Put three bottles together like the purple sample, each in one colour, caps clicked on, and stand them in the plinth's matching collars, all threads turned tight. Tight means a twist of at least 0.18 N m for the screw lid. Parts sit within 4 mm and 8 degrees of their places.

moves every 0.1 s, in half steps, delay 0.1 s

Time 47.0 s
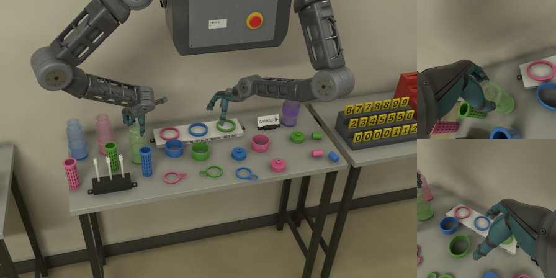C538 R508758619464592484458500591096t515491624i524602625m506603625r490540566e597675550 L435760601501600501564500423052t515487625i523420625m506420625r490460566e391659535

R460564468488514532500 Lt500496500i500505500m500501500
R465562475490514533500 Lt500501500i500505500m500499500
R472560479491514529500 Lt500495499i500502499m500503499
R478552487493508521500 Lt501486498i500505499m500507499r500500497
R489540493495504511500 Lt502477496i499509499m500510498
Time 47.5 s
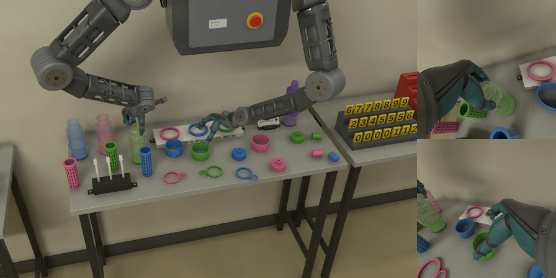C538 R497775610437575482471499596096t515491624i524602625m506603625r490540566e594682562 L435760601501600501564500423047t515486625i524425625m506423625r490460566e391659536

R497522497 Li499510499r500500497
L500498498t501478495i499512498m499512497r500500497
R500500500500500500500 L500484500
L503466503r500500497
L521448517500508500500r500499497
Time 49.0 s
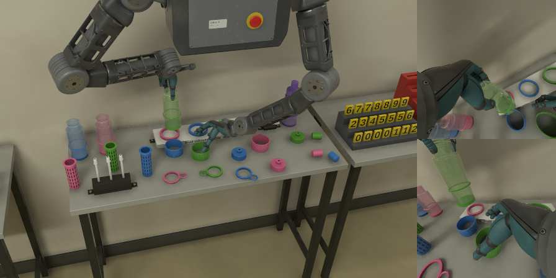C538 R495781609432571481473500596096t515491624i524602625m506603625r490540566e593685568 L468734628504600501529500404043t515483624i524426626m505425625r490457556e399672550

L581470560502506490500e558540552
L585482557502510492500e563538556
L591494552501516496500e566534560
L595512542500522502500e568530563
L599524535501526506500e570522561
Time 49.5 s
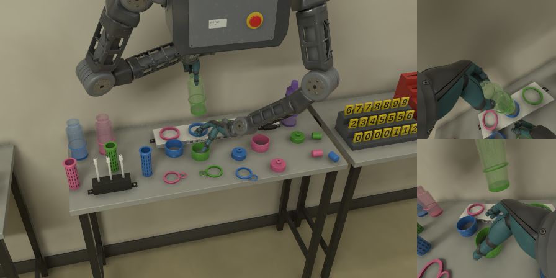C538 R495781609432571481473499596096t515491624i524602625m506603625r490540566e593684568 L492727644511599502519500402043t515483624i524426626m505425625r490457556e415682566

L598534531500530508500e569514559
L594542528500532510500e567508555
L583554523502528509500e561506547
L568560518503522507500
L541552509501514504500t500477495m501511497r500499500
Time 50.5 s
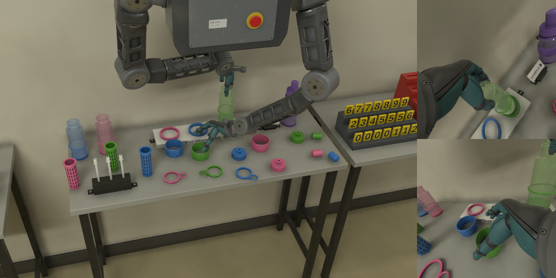C538 R495780609432571481473500596096t515491624i524602625m506603625r490540566e593684568 L523746653501600501486501401043t514483624i524426626m506424625r490457556e439687584

L502512500
L504526501t502478495
L504524501
L500514500
L498512500
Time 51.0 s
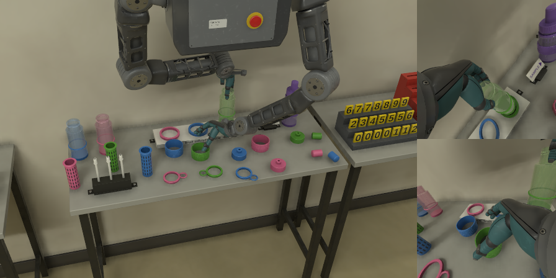C538 R495781609432571481473500596096t515491624i524602625m506603625r490540566e593684568 L524750654501600501486501401043t514484624i524426626m506425625r490457556e441687583

L498512500
L500510500
L500508500t503477495
hold
L500502500
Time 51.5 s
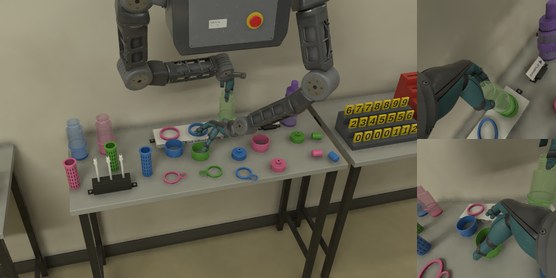C538 R495780609432571481473500596096t515491624i524602625m506603625r490540566e593684568 L523753654501600501486501401043t515484624i524426626m506425625r490457556e441687583

hold
hold
R500512500t500501500 L500502500t502478496m500510497
R498524500t500506501i500498500m500497500r500500499 L500506500t501484497i499508498m500508498
R498538500t500503500i500497500r500500501 Lt500495500i499503500m500503500
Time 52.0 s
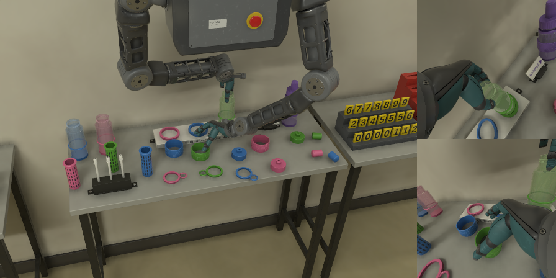C538 R495781609432571481473500596096t515492624i524602625m506603625r490540566e592685569 L523754654501600501486501401043t515484624i524426626m506425625r490457556e441687583

R500548498t500506501i500498500m500497500r500500499 L500500500500502500500t500501500i500499500m500499500
R500544500t500499500i500501500m500499500r500500501 Lt500503500i500497500m500497500
R500530500t500504500i500496500m500495500 L500498502500500500500t500504500i500495500m500495500
R500516500t500502499 L500486500t500512500i500486500m500487500r500502504
R502506500500502500500m500495500 L499470498500498500500t500505500i500493500m500494500r500503506
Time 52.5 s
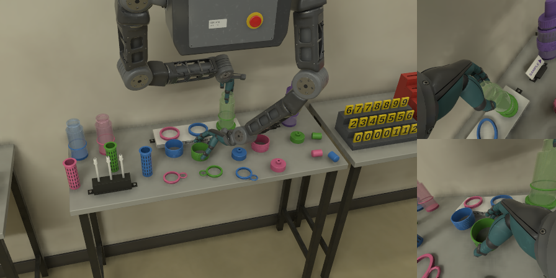C538 R495792609432571481473499596087t515497625i524599626m506599625r490540566e586688576 L523754654501600501485501401050t515487624i524422626m506421625r490457556e441687583

Rt500503500i500497500m500495500 L480458489500492500500t500504500i500494500m500495500r500503507e475498492
R500500500500500500500t500505500i500496500m500495500 L458456476500486500500r500501505e459498480
R498500500t500506500i500496500m500495500 L435464462499480498500i500499500r500500504
Ri500496500m500495500 L419476451499474498500
Rt499500500i500496500m501500500 L410486446500472498500t500499500
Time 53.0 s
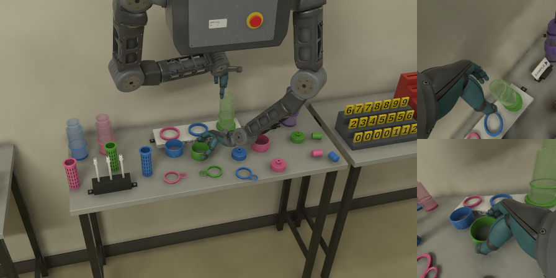C538 R495792609432571482473499596073t515503624i524592626m506591625r490540567e585688576 L515744649502600501495501400067t515494625i524413626m506413625r490460565e433687578

Ri500496500 L410488446500472498500e439488437
Ri500496500 L409490448500470498500e440482441
Rt501508500i500499500m500497500r500500499 L412494447500472498500e442478439
Rt501515500i500497500m499493499r500500497 L412498447500472500500e444472440
R500496500t501520499i499493500m499491499 L410500446500474502500e446468442
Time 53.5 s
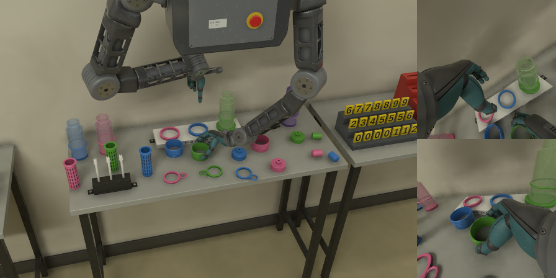C538 R495792609432571482473499596071t515503624i524588626m507590625r490540566e585688576 L491741634504600502522501402066t515494625i524413626m506413625r490460566e416683560

R500484502i499492500r500500497 L409504448498474501500e447464447
R502468500t501519499i499490500m500489499r500500497 L412510447498476501500e448460449
R508446510r500500497 L414514447500478502500e451456454
R513426522r500500497 L414518447500478502500e452452458
R519414535 L413520449500478502500e455450463
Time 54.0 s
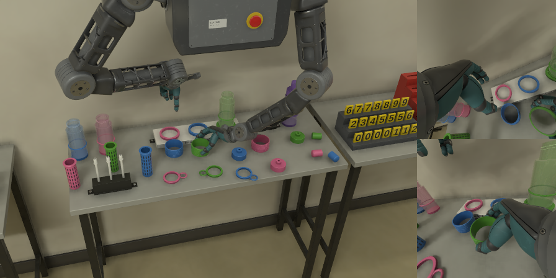C538 R495786610432571482473499596068t515506624i523589625m506589625r490540561e590686572 L466743619503600501544500410066t515494625i524413626m506413625r490460566e402672546

R523412542502500499500r500501497 L414522447500478502500e458450468
R526414547 L414522447498480501500
R528416549500502500500 L414522447498480501500
R529416554500508500500t500518499r500501498 L414524447500480502500
R531418552500512498500 L414526445500480502500
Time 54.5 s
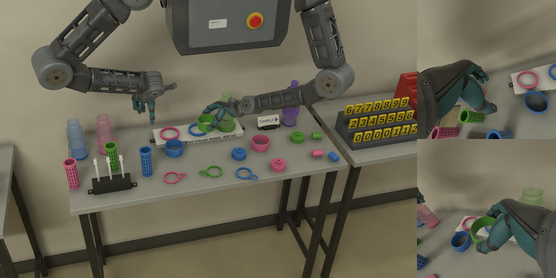C538 R502762622433572483474499597068t515506624i523588625m506589625r490541558e603679564 L442749605502600501561500421066t515494625i524413626m506413625r490460566e390658537

R533422551500518500500 L412526445500480502500
R536426556500526500500 L416528448500480500500
R542436559500530500500 L419532451500482500500
R546448566501532502500 L426534454498484501500e485474501
R549472571501532502500 L449530470500488502500
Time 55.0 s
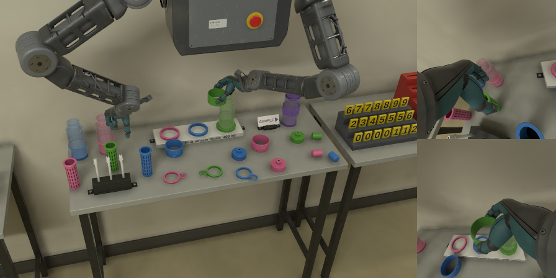C538 R512742637431573496493500600068t515506624i523588625m506589625r490542556e600673551 L419756590501600501575500433066t515494625i524413626m506413625r490460566e384646533

R544494568501528502500 L471524483500492500500
R530512546501518502500 L490516491
R515522524500510502500
R506518508
hold
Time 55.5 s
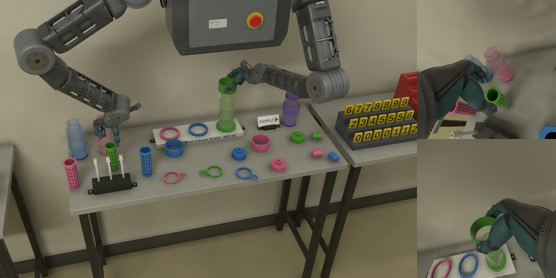C538 R521740652430571510514500599068t515506624i523588625m506589625r490542556e593675549 L411762585501600500579499438066t515494625i524413626m506413625r490460566e383645533

hold
hold
R498512500
R500524498
R500530498
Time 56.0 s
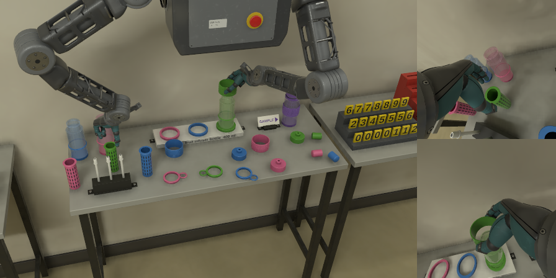C538 R521743652430571511515500599068t515506624i523588625m506589625r490542556e592676549 L411762585501600500579499438066t515494625i524413626m506413625r490460566e383645533

R500530500
R500530500
R500528498
R500522498
R500514500
